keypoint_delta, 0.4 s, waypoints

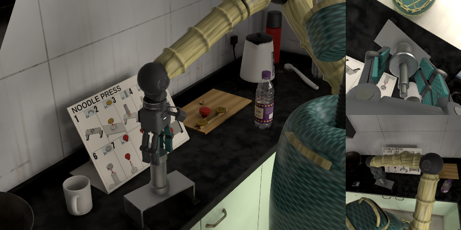R -67 765 1184, 0 100 0, -47 0 -88, 65. Base. Camera 1770, -1 48 88, 100 3 0

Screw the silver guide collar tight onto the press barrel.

R500501499433500505568499494 B500500500
